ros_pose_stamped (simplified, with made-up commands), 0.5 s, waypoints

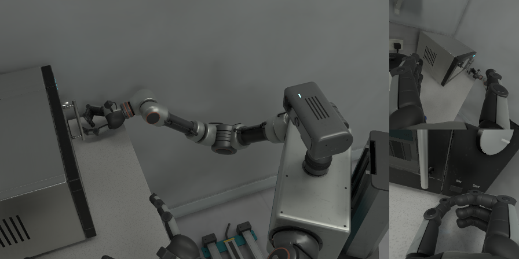R 812 -146 962, 79 57 -22, 61 -71 34, 0, tips 0 0 145, 23 11 108, 0 11 108, -23 11 108. L 408 363 1278, 93 -37 -7, -32 -88 36, 126, tips 0 76 145, 23 -74 147, 0 -74 147, -23 -74 147. Base. Camera 184 777 2049, 17 -67 -72, -97 -25 1
right_pose: {position: {x: 0.8124, y: -0.1455, z: 0.9616}, orientation: {x: -0.691, y: -0.368, z: -0.617, w: 0.085}}
right_gripper: {position: 0.0000}
right_thumb: {thumb_x: 0.0000, thumb_y: -0.0001, thumb_z: 0.1450}
right_index: {index_x: 0.0230, index_y: 0.0109, index_z: 0.1085}
right_middle: {middle_x: 0.0000, middle_y: 0.0110, middle_z: 0.1084}
right_ring: {ring_x: -0.0230, ring_y: 0.0109, ring_z: 0.1085}
left_pose: {position: {x: 0.4081, y: 0.3626, z: 1.2782}, orientation: {x: 0.731, y: -0.006, z: 0.635, w: 0.248}}
left_gripper: {position: 0.1261}
left_thumb: {thumb_x: 0.0000, thumb_y: 0.0758, thumb_z: 0.1449}
left_index: {index_x: 0.0230, index_y: -0.0741, index_z: 0.1465}
left_middle: {middle_x: 0.0000, middle_y: -0.0741, middle_z: 0.1465}
left_ring: {ring_x: -0.0230, ring_y: -0.0741, ring_z: 0.1465}
base: {forward: 0.0000, left: 0.0000, turn_left: 0.000}

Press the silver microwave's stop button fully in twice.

right_pose: {position: {x: 0.7527, y: -0.1892, z: 0.9924}, orientation: {x: -0.690, y: -0.369, z: -0.616, w: 0.086}}
right_thumb: {thumb_x: 0.0000, thumb_y: 0.0002, thumb_z: 0.1459}
right_index: {index_x: 0.0230, index_y: 0.0110, index_z: 0.1087}
right_middle: {middle_x: 0.0000, middle_y: 0.0112, middle_z: 0.1081}
right_ring: {ring_x: -0.0230, ring_y: 0.0110, ring_z: 0.1087}
left_pose: {position: {x: 0.4073, y: 0.3621, z: 1.2787}, orientation: {x: 0.731, y: -0.006, z: 0.636, w: 0.247}}
base: {forward: 0.0000, left: 0.0002, turn_left: 0.000}
